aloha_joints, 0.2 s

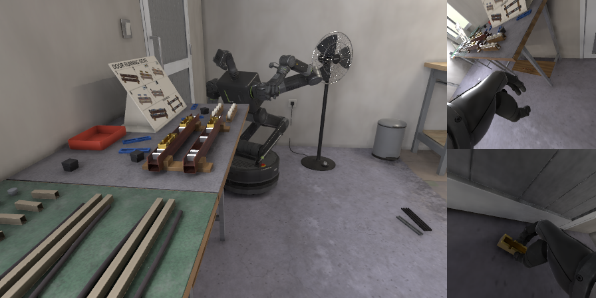R joints 19 14 -26 36 -34 -46 148, 219 -392 42, 0 0 -100, -3 -100 0, 19, tips 15 30 124, 23 64 126, 6 64 125, -10 40 60, -21 40 55. L joints 95 129 -31 128 126 -73 4, 351 400 856, 0 -1 -100, -98 18 0, 33, tips 15 -23 124, 24 -71 125, 6 -71 125, -10 -40 66, -22 -39 60. Torso joints 17. Base. Camera 1735 1179 1196, -71 -59 -38, -63 78 -3
[1.660, 2.243, -0.541, 2.230, 2.197, -1.266, 0.066, 0.35, 0.015, -0.023, 0.124, 0.024, -0.071, 0.125, 0.006, -0.071, 0.125, -0.010, -0.040, 0.066, -0.022, -0.039, 0.060, 0.339, 0.242, -0.451, 0.623, -0.599, -0.802, 2.587, 0.20, 0.015, 0.030, 0.124, 0.023, 0.064, 0.126, 0.006, 0.064, 0.125, -0.010, 0.040, 0.060, -0.021, 0.040, 0.055, 0.017, 0.000, 0.000, 0.000]

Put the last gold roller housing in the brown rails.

[1.661, 2.244, -0.541, 2.230, 2.196, -1.265, 0.066, 0.35, 0.015, -0.022, 0.124, 0.024, -0.071, 0.125, 0.006, -0.072, 0.125, -0.010, -0.040, 0.066, -0.021, -0.039, 0.060, 0.246, 0.291, -0.445, 0.837, -0.570, -0.878, 2.496, 0.04, 0.017, 0.055, 0.116, 0.022, 0.052, 0.122, 0.005, 0.053, 0.121, -0.010, 0.041, 0.058, -0.021, 0.040, 0.053, 0.017, 0.000, 0.000, 0.000]
